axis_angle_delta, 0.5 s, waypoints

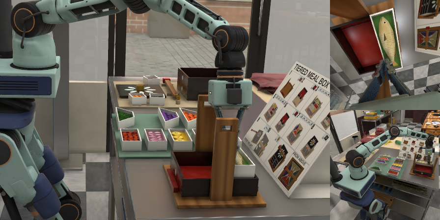R 541 -505 104, 3 -20 -98, 100 1 2, 2. Base. Camera 201 -1730 578, 14 95 -28, 99 -13 5

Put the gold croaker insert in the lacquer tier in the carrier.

position: 0.1 -0.3 -3.0; rotation: 0.99 -0.14 -0.02 2.6; gripper: 0.0
base: 0.0 0.0 0.0
